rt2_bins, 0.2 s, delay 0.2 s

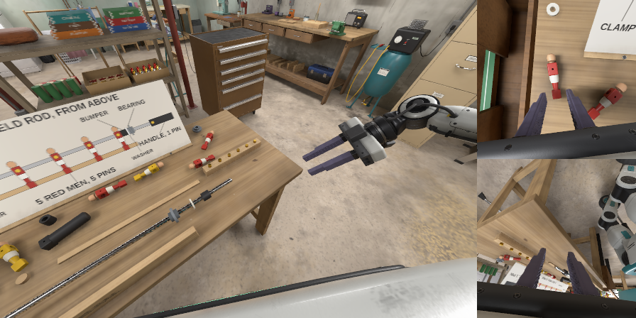R 424 -285 958, 10 70 -71, -99 14 0, 46. L 202 819 898, 19 16 -97, 65 -76 0, 42. Base. Head -9 49. Camera 147 -13 1343, 65 -10 -75, -16 -99 0

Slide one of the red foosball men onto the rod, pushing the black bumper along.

0 128 128 128 128 128 128 164 128 128 117 128 128 128 171 128 128 128 128 128
